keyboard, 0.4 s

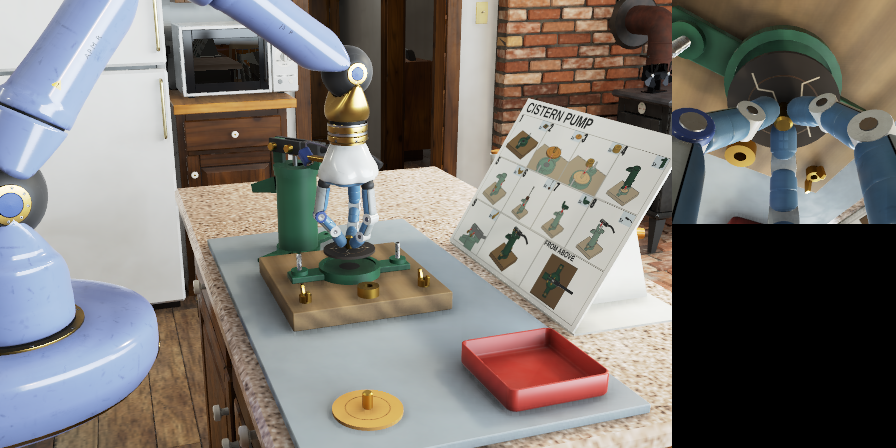R 15 368 1100, 0 100 0, 96 0 29, 7, tips 0 -12 146, 10 6 146, -10 5 146. Base. Camera 1377, 0 30 95, 100 2 0

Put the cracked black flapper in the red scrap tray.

> d40 r19 s57 x7
